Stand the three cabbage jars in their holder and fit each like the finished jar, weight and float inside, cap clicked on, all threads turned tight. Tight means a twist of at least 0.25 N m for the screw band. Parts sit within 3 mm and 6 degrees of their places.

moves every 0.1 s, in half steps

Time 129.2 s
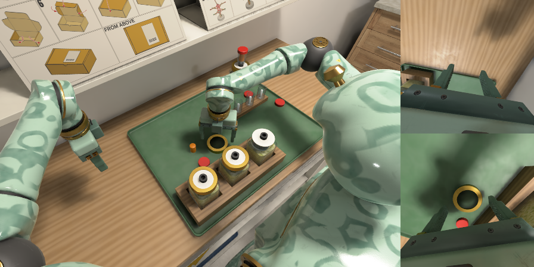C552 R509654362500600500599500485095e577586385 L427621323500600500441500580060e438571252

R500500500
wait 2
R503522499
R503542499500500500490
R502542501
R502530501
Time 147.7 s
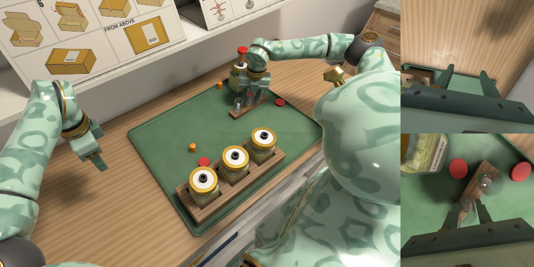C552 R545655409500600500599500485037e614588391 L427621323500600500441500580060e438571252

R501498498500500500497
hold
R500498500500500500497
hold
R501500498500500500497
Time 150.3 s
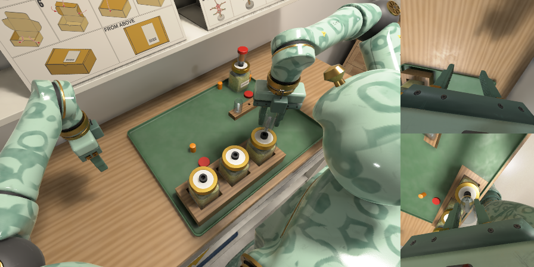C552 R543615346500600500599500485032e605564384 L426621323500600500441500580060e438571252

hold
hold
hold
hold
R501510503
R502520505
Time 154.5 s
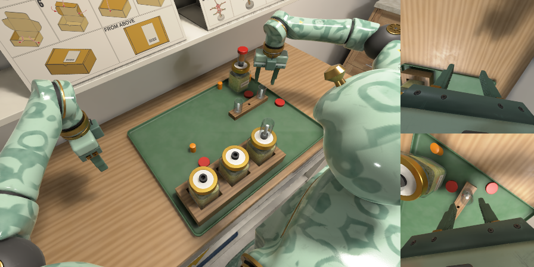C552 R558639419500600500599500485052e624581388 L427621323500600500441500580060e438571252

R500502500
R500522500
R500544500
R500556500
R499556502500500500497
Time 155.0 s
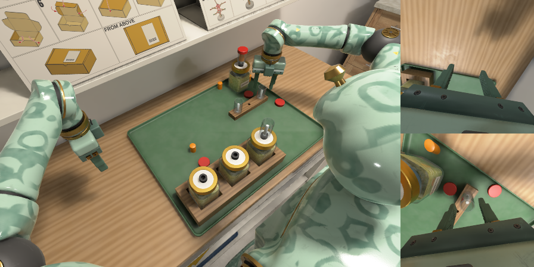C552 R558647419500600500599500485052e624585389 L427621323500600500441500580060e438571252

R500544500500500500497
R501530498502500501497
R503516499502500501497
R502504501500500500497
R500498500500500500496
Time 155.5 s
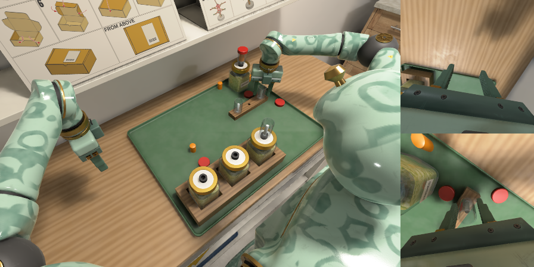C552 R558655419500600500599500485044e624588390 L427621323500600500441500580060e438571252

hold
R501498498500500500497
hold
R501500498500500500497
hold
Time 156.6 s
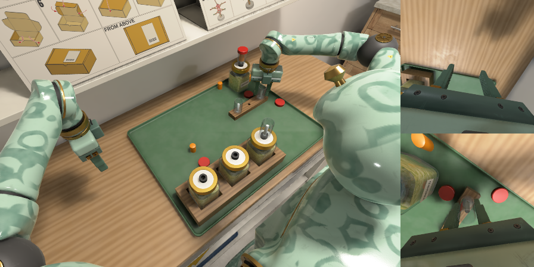C552 R558655419500600500599500485033e624588390 L427621323500600500441500580060e438571252

R496462494500500500497
R489430488500500500497
R471418467
R456422444
R453432429
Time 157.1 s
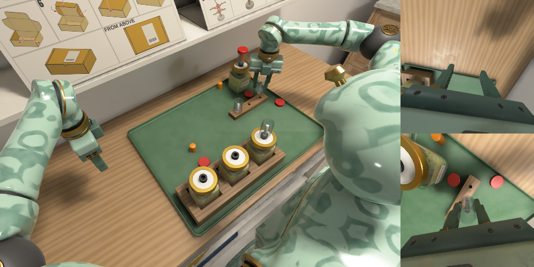C552 R552639413500600500599500485032e621581389 L427621323500600500441500580060e438571252

R454440419
R459450412
R462458407500500500497e475470493
R464462401498500499497e467470493
R465464399497500501497
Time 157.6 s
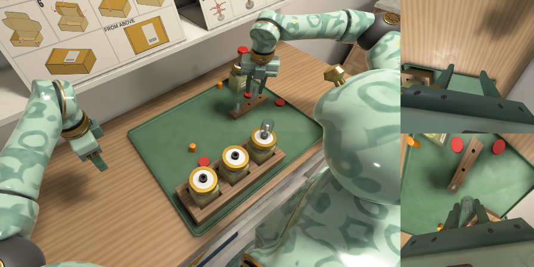C552 R542626392500600501599500485032e613572387 L427621323500600500441500580060e438571252

R468466398497498501497
R470468398500498500497
R470470397500500500497
R470474397498500499497
R471478395497500501497
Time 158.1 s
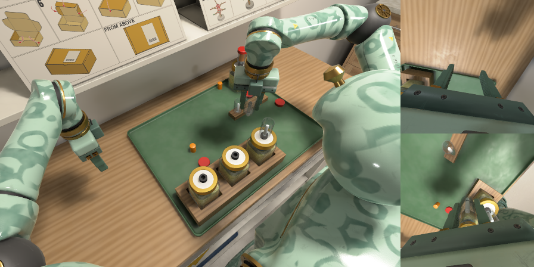C552 R532617361500600501599500485032e600566384 L427621323500600500441500580060e438571252

R467482393497500501497
R464490395498500499497
R463496398498500499497
R466502414
R471504431497500501497
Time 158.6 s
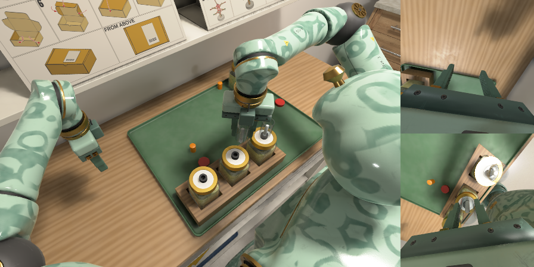C552 R524615337501600501599499485032e580562378 L426621322500600500441500580060e438571252

R482504460497500501497
R493502483
hold
R501498498
hold
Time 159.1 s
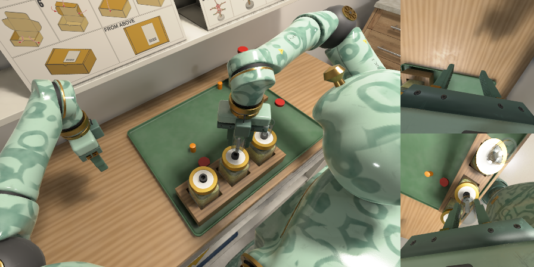C552 R520615329500600500599500485032e576563376 L427621323500600500441500580060e438571252

hold
hold
R497510501
R496522501500500500497
R497528501500500500497
R499530502502500501497
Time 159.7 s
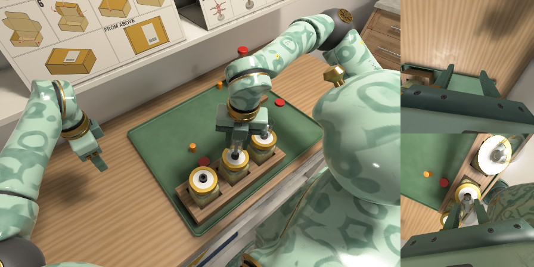C552 R519619329500600500599500485032e575565376 L426621323500600500441500580060e438571252

R500528500502500501497
R500524500
R500514500
hold
hold
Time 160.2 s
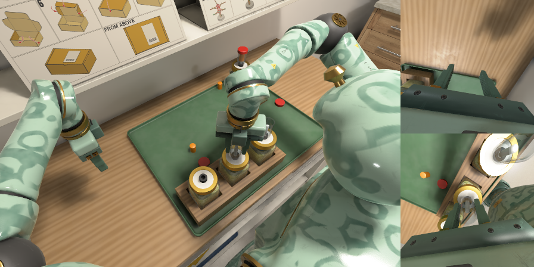C552 R520624330500600500599500485033e574567377 L427621323500600500441500580060e438571252

R500502500500500500513
hold
hold
R501498498
R501478498
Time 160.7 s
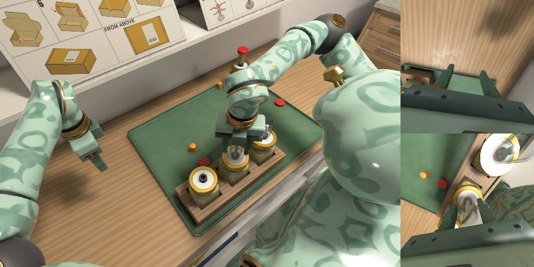C552 R519624330500600500599500485046e574568377 L427621323500600500441500580060e438571252

R501442498
R506434515
R513458541
R518492570
R519520591
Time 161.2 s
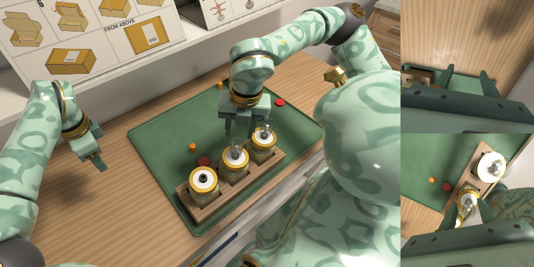C552 R521614335500600500599500485046e582562378 L427621322500600500441500580060e438571252

R518536600500500500506
R516542601
R515542598
R514542600
R517544599
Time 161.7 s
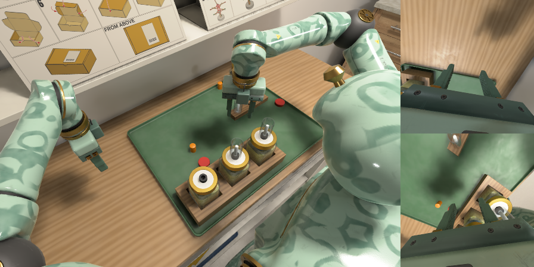C552 R526625365500600499599499485052e595570386 L427621323500600500441500580060e438571252

R519544598
R519544598501500503500
R516540601
R514532594
R513524579
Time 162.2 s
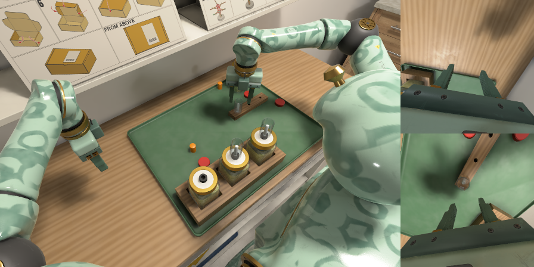C552 R531637392500600499599500486052e603577389 L427621323500600500441500580060e438571252

R509516554
R502506526
R500500506
R500498500
hold
hold
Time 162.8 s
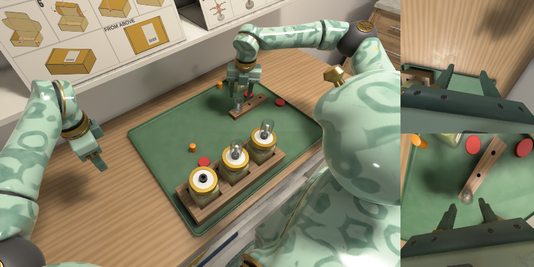C552 R532639400500600500599500486052e604579389 L427621323500600500441500580060e438571252

hold
R500522500
R499544502
R501558503
R501558503500500500497
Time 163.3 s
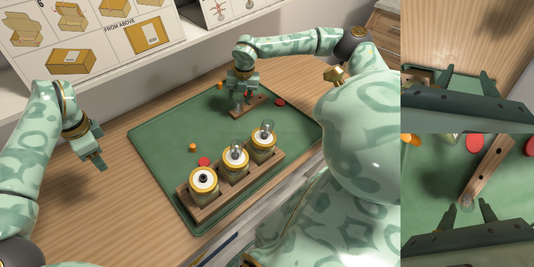C552 R532647400500600500599500486052e603583390 L427621323500600500441500580060e438571252

R500546500
R501530498502500501497
R501516498502500501497
R501504498500500500497
R501498498500500500496
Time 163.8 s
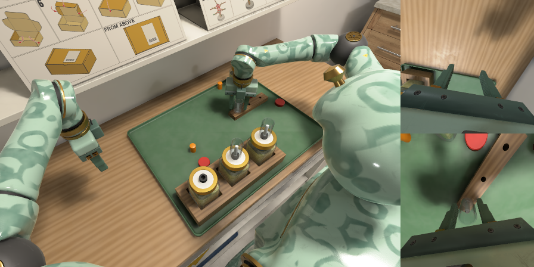C552 R532655400500600500599500485041e603587391 L427621323500600500441500580060e438571252

hold
R500498500500500500497
hold
R501498498500500500497
hold
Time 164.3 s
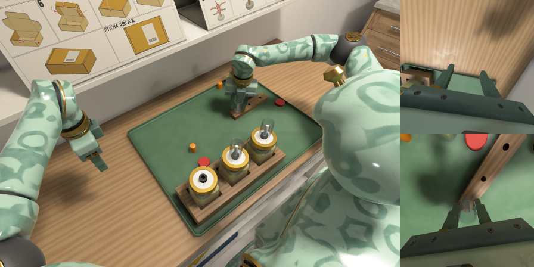C552 R532654400500600500599500485036e603587391 L427621323500600500441500580060e438571252

R502498501500500500497
hold
R500500500500500500497
hold
R501500498500500500497
R501494498500500500497
R500466494500500500497
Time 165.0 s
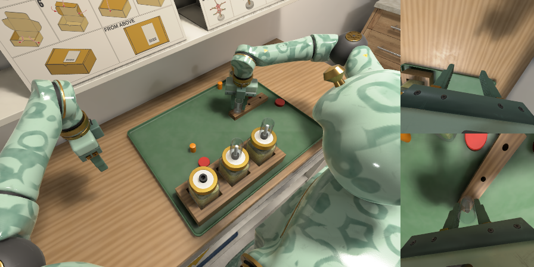C552 R532654400500600500599500486032e603586391 L427621323500600500441500580060e438571252

R496434486500500500497
R485426459
R475434432
R467444419500500500500
R462452413
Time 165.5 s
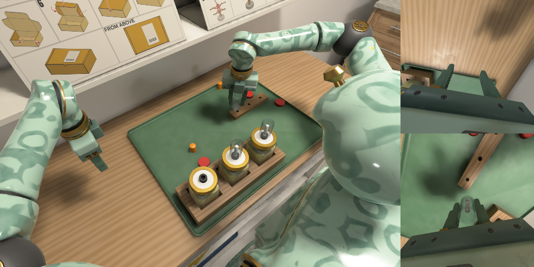C552 R527637387500600501599500485032e599577388 L427621323500600500441500580060e438571252

R462460408500500500497
R460466408498500499497
R460468408498500499497
R460470408499500502497
R462470408499500502497
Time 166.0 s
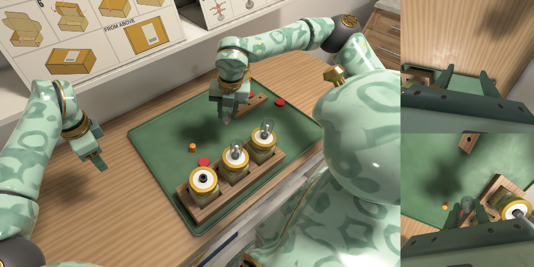C552 R517628365500600500599500485032e585571383 L426621323500600500441500580060e438571252

R462468408500500500497
R462466407498500499497
R465466405498500499497
R469468407500500500497
R469468407499500502497
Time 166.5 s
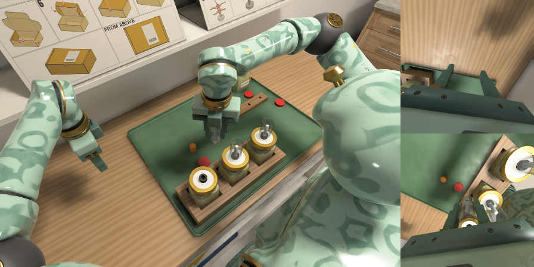C552 R505619337501600501599499485032e568565372 L426621323500600500441500580060e438571252

R468474404499500502497
R469480405500500500497
R474490417498500499497
R481500438
R489504464499498502497
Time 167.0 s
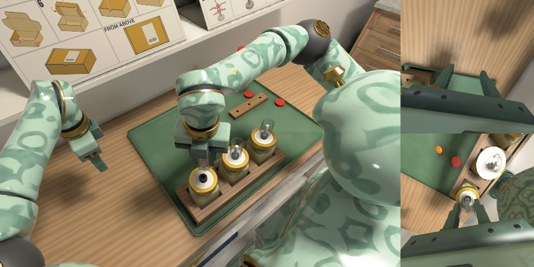C552 R497615315501600500599499485032e555562358 L426621322500600500441500580060e438571252

R497502484499498502497
R500500494499500502497
R500498500500500500497
R502498501500500500497
hold
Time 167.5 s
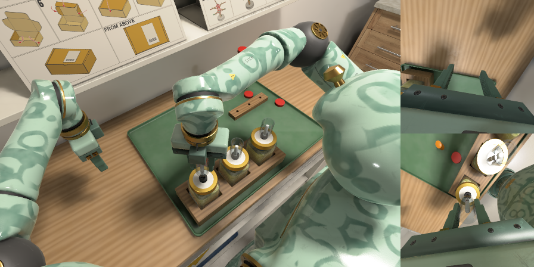C552 R496615313500600500599500485032e554562357 L427621323500600500441500580060e438571252

R502500501500500500497
R500500500500500500497
hold
R501498498500500500497
R503500499500500500497
R502510501500500500497
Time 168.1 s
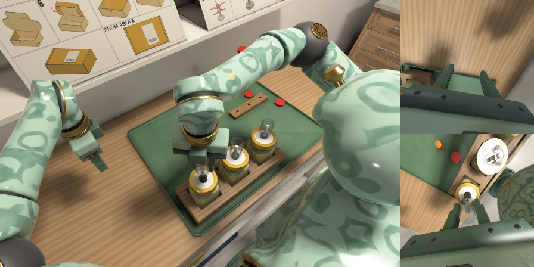C552 R497615313500600500599500485032e554563357 L427621322500600500441500580060e438571252

R500522500500500500497
R500528500500500500497e492526510
R500530500500500500497e491524507
R500528500500500500497
R500524500
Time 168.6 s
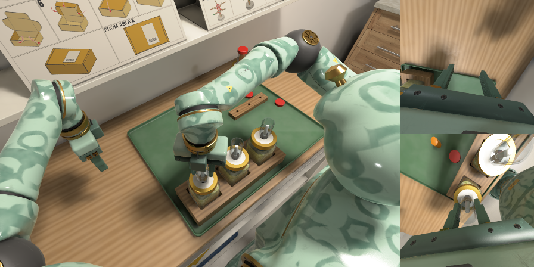C552 R497623313500600500599500485032e552568359 L427621322500600500441500580060e438571252

R500514500
R500504500
hold
hold
R500502500500500500513
hold
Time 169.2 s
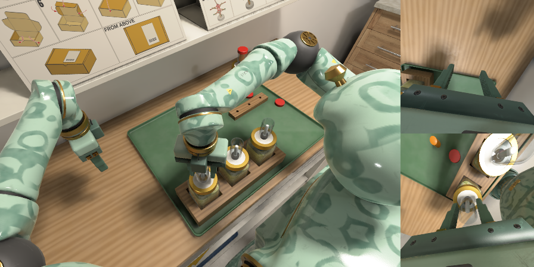C552 R497624313500600500599500485046e552568359 L427621322500600500441500580060e438571252

hold
hold
R503480499
R501448498
R499422504
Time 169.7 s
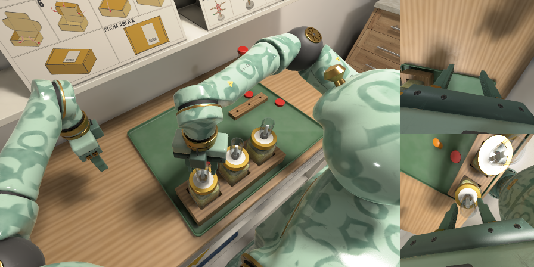C552 R496620313500600500599500485046e553566358 L426621323500600500441500580060e438571252

R499412515
R495442534500500500497
R489502557500500500497
R484548571500500500497
R484566571500500500497
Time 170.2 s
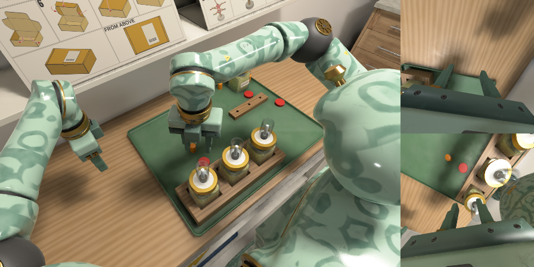C552 R494615326500600500599500485039e557562360 L426621323500600500441500580060e438571252

R487570568
R488572566
R487572568
R487572568
R488572566
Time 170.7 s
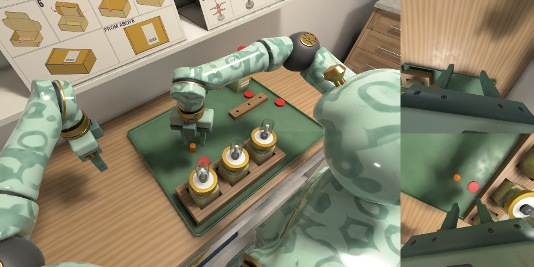C552 R490635345501600500599499485040e558574369 L426621323500600500441500580060e438571252

R489572564
R487568555
R489558545
R491540526
R496520511
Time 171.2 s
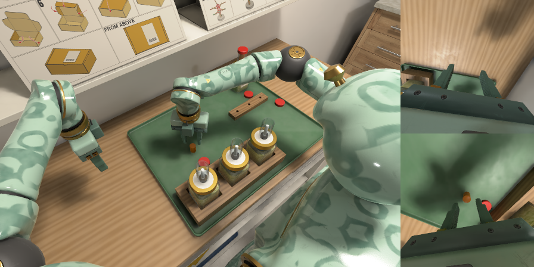C552 R487650356501600500599499486040e557584372 L426621323500600500441500580060e438571252

hold
hold
hold
hold
R502516501e501518504
R502534501502500501497
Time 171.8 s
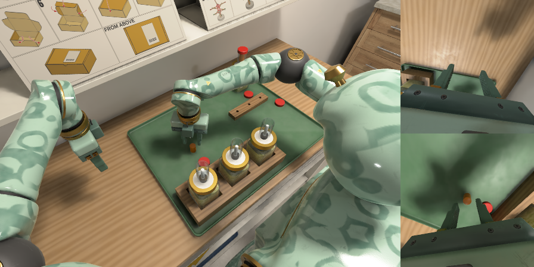C552 R487653356500600500599500486040e557586372 L427621322500600500441500580060e438571252

R502534501
R500524500500502500497
hold
R501502498499500502497
hold
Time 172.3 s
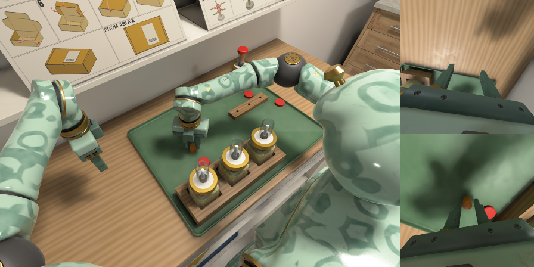C552 R487657356500600500599500485031e557590373 L426621323500600500441500580060e438571252

R502500501500500500497
hold
R501500498500500500497
hold
R502498501500500500497
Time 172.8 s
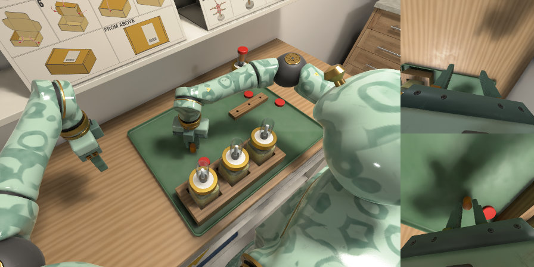C552 R487657356500600500599500485022e557590373 L427621323500600500441500580060e438571252

R502498501
R500498500500500500497
hold
hold
hold
R505480491
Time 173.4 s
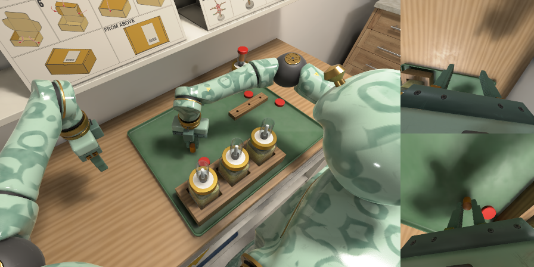C552 R487657357500600500599500485021e557590373 L427621323500600500441500580060e438571252

R511448481
R516422467
R519408456
R521406452
R521406450
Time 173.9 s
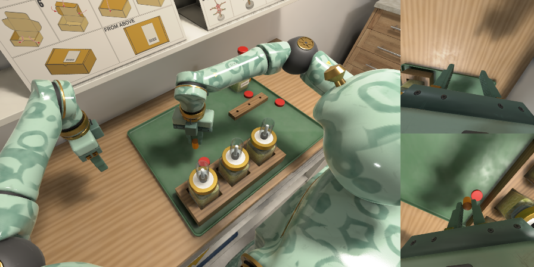C552 R491639349499600500599501485021e560577372 L427621323500600500441500580060e438571252

R518406447
R517408445
R515410439
R511410436
R509418431
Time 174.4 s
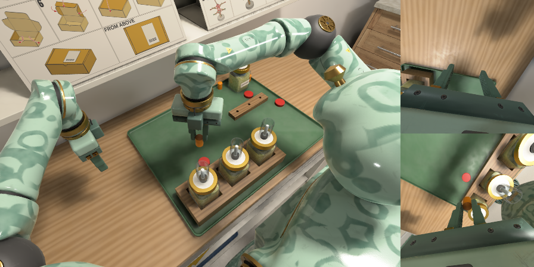C552 R495612332499600500599501485021e560561364 L427621323500600500441500580060e438571252

R506430422
R507456420
R508488429
R508506448
R503506473
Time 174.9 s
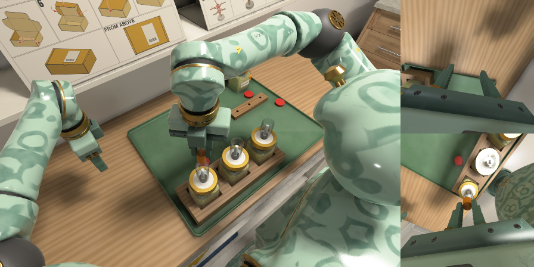C552 R496602315500600500599500485021e556555354 L427621322500600500441500580060e438571252

R501502492500498500500
hold
hold
hold
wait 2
R502512501
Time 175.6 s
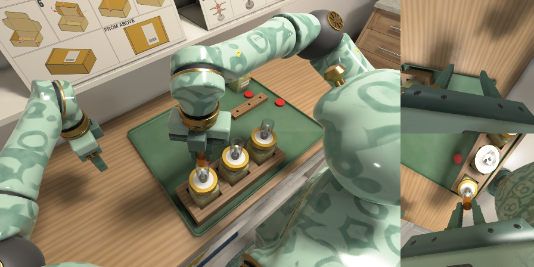C552 R496603313500600500599500485021e556555353 L427621323500600500441500580060e438571252

R502524501e495520513
R502530501
R502532501
R501532498
R501526498
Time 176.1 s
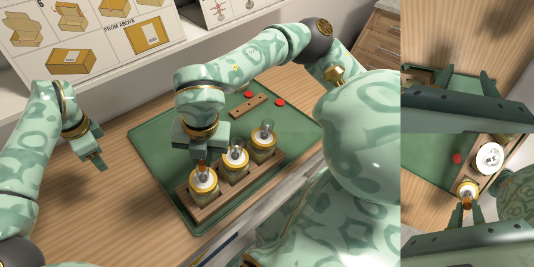C552 R497610313500600500599500485021e554560356 L426621323500600500441500580060e438571252

R503514499
R502504501
hold
hold
R501498498500500500509
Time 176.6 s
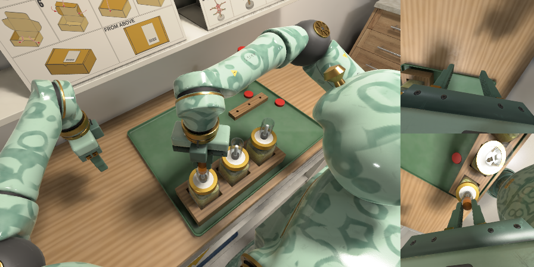C552 R497613313500600500599500486021e554562357 L427621322500600500441500580060e438571252

hold
hold
hold
hold
R500500500
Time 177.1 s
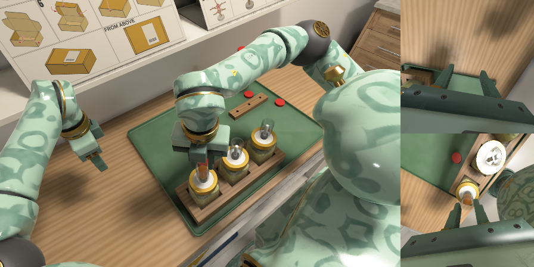C552 R497613313500600500599500486030e554562357 L427621323500600500441500580060e438571252

hold
hold
hold
hold
hold
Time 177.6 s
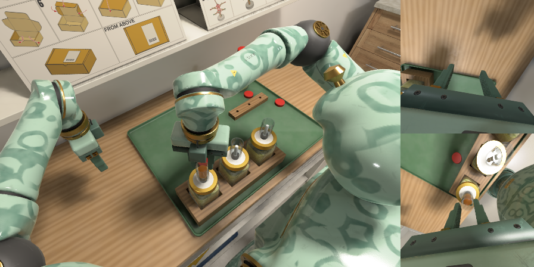C552 R497613313500600500599500486030e554562357 L427621323500600500441500580060e438571252

R503486499
R502476505
R507480534503502499500
R515494567505504498500
R520510589511506498500
